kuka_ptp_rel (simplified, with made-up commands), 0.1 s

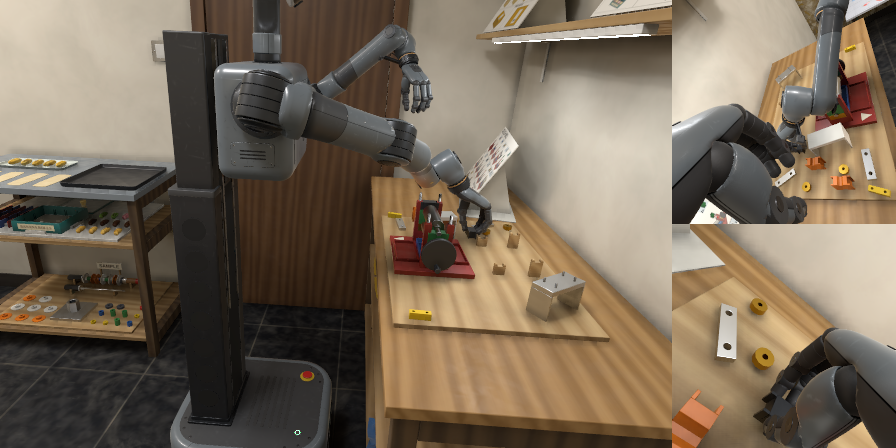R joints 80 -3 -97 51 48 -58 91, 629 193 799, 0 1 -100, 100 1 0, 18, tips 17 28 124, 25 62 125, 6 63 124, -14 61 121. L joints 3 76 34 111 113 -99 -32, 434 408 1118, 1 0 -100, -50 86 0, 31, tips 17 -23 124, 26 -70 124, 6 -71 125, -15 -70 121. Torso joints 626. Base. Camera 272 -1068 1283, -4 93 -37, 100 6 4

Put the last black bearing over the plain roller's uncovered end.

R: PTP_REL {A1 1.22, A2 3.27, A3 1.48, A4 5.18, A5 -0.23, A6 -1.39, A7 -0.61}
R: GRIP(3.4)
L: PTP_REL {A1 0.01, A2 0.02, A3 -0.01, A4 0.06, A5 0.00, A6 0.03, A7 0.06}
